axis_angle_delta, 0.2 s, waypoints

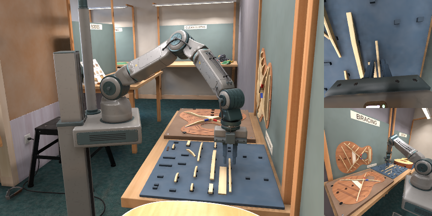R 471 -438 39, 0 0 -100, 95 -32 0, 20. Base. Camera 134 -1399 482, 10 97 -24, 99 -11 -3

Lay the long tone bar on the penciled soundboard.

position: 0.1 0.0 -0.8; rotation: -0.68 -0.72 -0.18 0.1
